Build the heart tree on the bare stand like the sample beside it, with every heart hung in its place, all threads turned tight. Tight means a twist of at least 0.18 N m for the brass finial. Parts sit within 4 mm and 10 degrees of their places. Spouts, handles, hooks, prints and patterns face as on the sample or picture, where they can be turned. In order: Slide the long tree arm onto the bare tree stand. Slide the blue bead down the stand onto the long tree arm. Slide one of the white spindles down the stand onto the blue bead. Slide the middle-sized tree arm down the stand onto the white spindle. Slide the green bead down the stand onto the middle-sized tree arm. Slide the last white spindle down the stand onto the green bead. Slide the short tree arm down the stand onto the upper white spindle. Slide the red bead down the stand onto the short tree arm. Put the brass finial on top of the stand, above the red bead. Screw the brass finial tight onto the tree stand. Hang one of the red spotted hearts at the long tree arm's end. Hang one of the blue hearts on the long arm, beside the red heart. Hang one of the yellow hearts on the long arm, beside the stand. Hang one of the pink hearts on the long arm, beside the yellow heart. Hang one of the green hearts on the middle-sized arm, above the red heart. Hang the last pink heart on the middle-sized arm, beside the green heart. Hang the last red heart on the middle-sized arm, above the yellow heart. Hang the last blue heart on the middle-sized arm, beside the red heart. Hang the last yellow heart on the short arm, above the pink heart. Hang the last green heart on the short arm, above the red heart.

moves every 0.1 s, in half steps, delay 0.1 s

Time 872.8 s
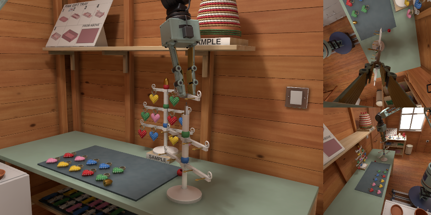C510 R523529506512597477589500546025e434410445

R500528500
R500530500
R500530500
R500532500
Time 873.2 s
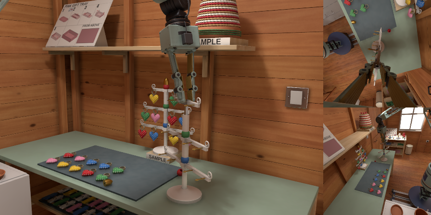C510 R523535506513597478589499546025e435410446

R500538500
R499540502
R499528502
R499516502500500500513
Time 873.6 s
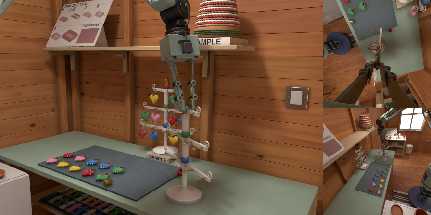C510 R523542505513597478589499546025e437412447

hold
hold
hold
hold
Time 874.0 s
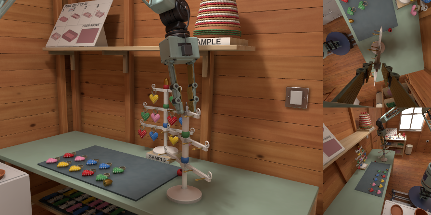C510 R523543506513597478589499546038e437412448

hold
R500494500
R500486500
R498474506
R493464512
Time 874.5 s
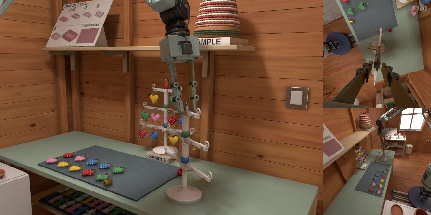C510 R523540506513597478589499546038e436412447

R479456518
R460454517
R435464508
R418480502500500500503
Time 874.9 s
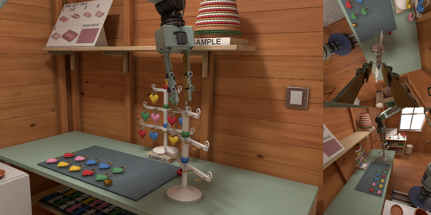C510 R515532509513597478589499546038e430408446

R410498508500500500503
R410516518499500502503
R419536536499500502503
R425552549
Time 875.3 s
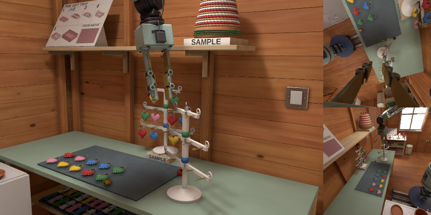C510 R497534513514597478589497546041e420403445

R427560559
R433562561499500504500
R446560555497494501500
R461562550494488498503
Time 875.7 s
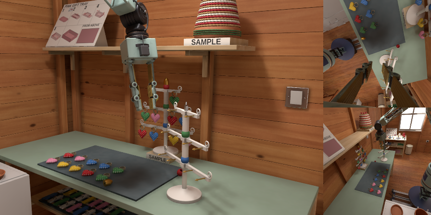C510 R483546524515596476588498547041e417408456

R482562543492482493500
R502564537489476490500
R512562530485472488500
R516562527484470486500
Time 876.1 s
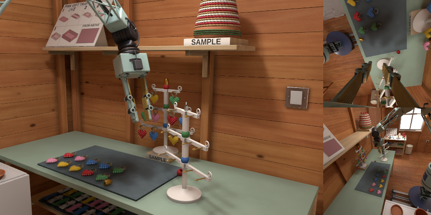C510 R482559532525592471579498561044e416416469

R518564528485468484500
R519562528485468484503
R522564534486470486500
R526568539488474487500
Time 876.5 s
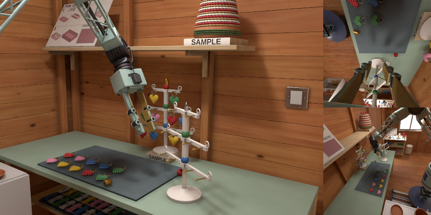C510 R486573538540586467565500576047e415426482

R532570546493482491500
R538572554496488492500
R548574556
R553576553
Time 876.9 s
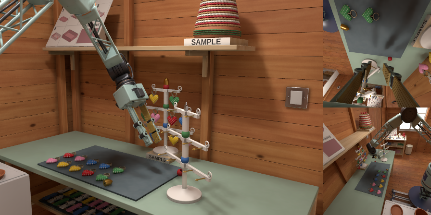C510 R493587549546582466558501582047e419441495

R566572541
R574570529
R577562515
R571554505
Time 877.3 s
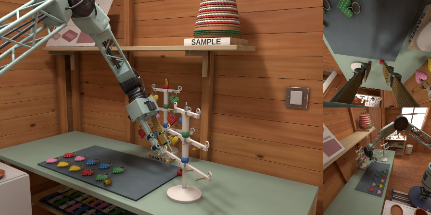C510 R507602555546582465558502581047e429457503

R556542497
R539532493
R522518493
R512510496
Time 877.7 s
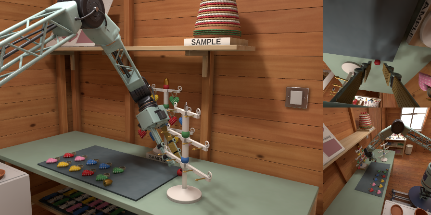C510 R516609554546582467558501582047e435463503

hold
hold
hold
hold
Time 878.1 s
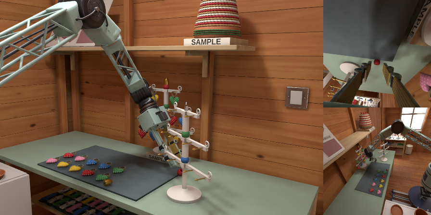C510 R516610554547582467557500582047e435463503

hold
R504508495
R510516491
R518528485
R523532485
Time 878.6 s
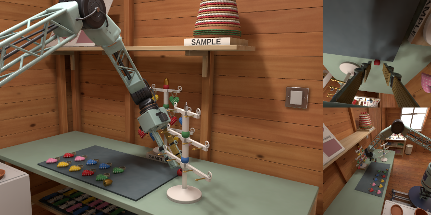C510 R517612553547582467557500582047e436464503

R517526487
R512516491
hold
R503504499
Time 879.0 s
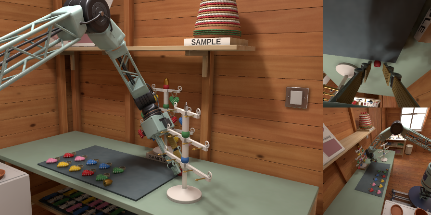C510 R521616551547582467557500582047e439466503

hold
R500500500500500500468
hold
hold
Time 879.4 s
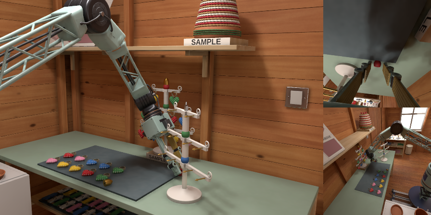C510 R521617551547582467557500582044e439466503

hold
hold
hold
hold
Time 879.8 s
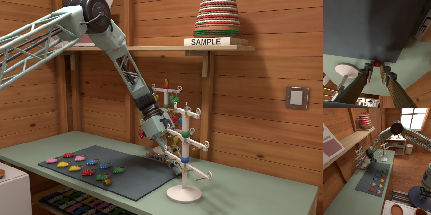C510 R521617551547582467557500582027e439466503

hold
R494494504
R486486508
R470474519
R454466528
R435456534498500499500
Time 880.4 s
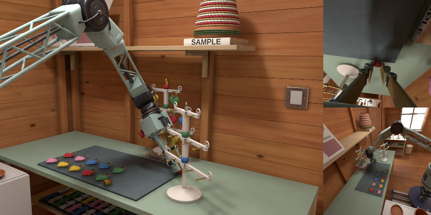C510 R517613553547582468557499582027e435463504

R424448534
R426440522497500497500
R432428505494502494500
R442416483492502493500
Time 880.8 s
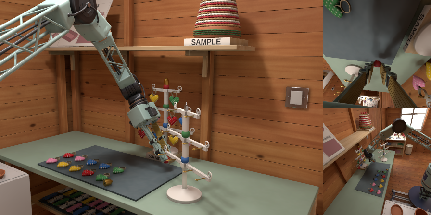C510 R502602559550581468556499583027e423455504

R452406470491502490500
R461402460489502490500
R471400462487504489500
R484396462487504489500
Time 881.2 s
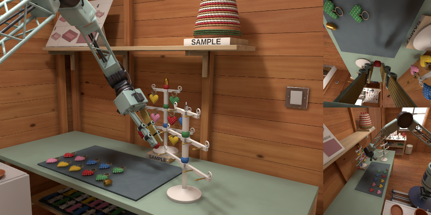C510 R492583553555575464556498583027e413442498

R498394465488504487500
R512392466488502487500
R522392470487502484500
R525390471487502484500
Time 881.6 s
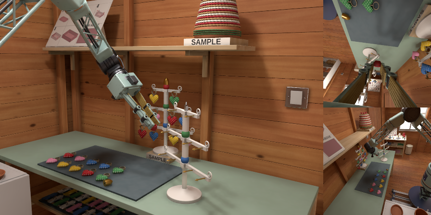C510 R492561546561568460556499583027e408432490

R526390469488502485500
R530396464488502485500
R534406459488502485500
R543426447489502483500
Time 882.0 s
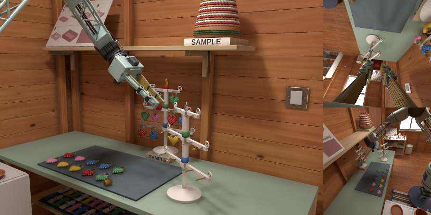C510 R497539540566560455556499583027e407424483

R552444434489502483500
R562466418488502485500
R564480413488502485500
R561488414490502488500
